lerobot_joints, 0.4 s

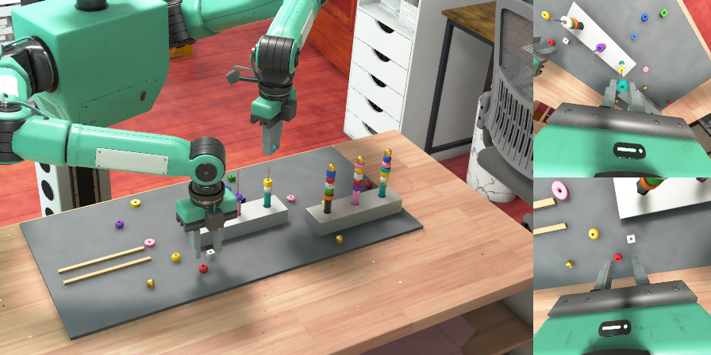R joints 103 31 -106 81 -78 83 -116, 682 -179 64, -1 1 -100, 28 96 0, 35. L joints 116 16 -106 78 -63 88 -107, 640 37 200, -1 0 -100, -27 96 0, 21. Torso joints 676. Camera 1613 -985 1035, -58 60 -54, 70 71 4
{"right_j1.pos": 102.6, "right_j2.pos": 30.8, "right_j3.pos": -105.6, "right_j4.pos": 81.0, "right_j5.pos": -77.6, "right_j6.pos": 82.7, "right_j7.pos": -115.9, "right_grip.pos": 32, "left_j1.pos": 116.5, "left_j2.pos": 16.1, "left_j3.pos": -105.9, "left_j4.pos": 77.6, "left_j5.pos": -63.2, "left_j6.pos": 88.1, "left_j7.pos": -106.7, "left_grip.pos": 19, "t1.pos": 675.6}

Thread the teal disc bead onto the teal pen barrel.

{"right_j1.pos": 101.8, "right_j2.pos": 31.9, "right_j3.pos": -106.0, "right_j4.pos": 80.8, "right_j5.pos": -78.3, "right_j6.pos": 82.0, "right_j7.pos": -117.1, "right_grip.pos": 32, "left_j1.pos": 117.2, "left_j2.pos": 15.4, "left_j3.pos": -106.8, "left_j4.pos": 77.5, "left_j5.pos": -62.5, "left_j6.pos": 87.2, "left_j7.pos": -106.3, "left_grip.pos": 17, "t1.pos": 675.6}
